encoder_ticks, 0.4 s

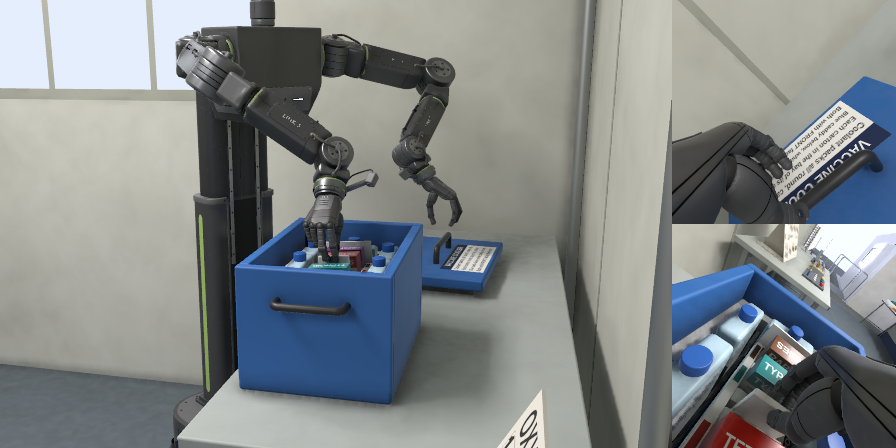R joints 87 28 -123 71 57 -65 124, 637 -266 197, 10 5 -99, 50 -86 1, 3, tips 13 32 104, 20 47 105, 5 48 104, -9 36 47, -18 35 43. L joints 72 63 -121 119 15 -68 120, 415 301 139, 0 0 -100, -87 -50 0, 33, tips 12 -16 104, 18 -62 105, 3 -62 105, -10 -63 103, -23 -65 92. Torso joints 800. Base. Camera 1670 -1153 580, -74 64 -23, 66 76 0
3037,2370,644,2852,2698,1311,3457,3,13,32,104,20,47,105,5,48,104,-9,36,47,-18,35,43,2871,2761,666,3403,2218,1269,3408,33,12,-16,104,18,-62,105,3,-62,105,-10,-63,103,-23,-65,92,800,0,0,2048

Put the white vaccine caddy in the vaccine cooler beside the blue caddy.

2989,2302,655,2728,2743,1281,3362,0,17,50,96,18,39,102,5,40,100,-9,36,46,-18,35,43,2871,2762,665,3404,2217,1268,3409,33,13,-16,104,18,-62,105,3,-62,105,-10,-63,102,-23,-64,92,800,0,0,2048
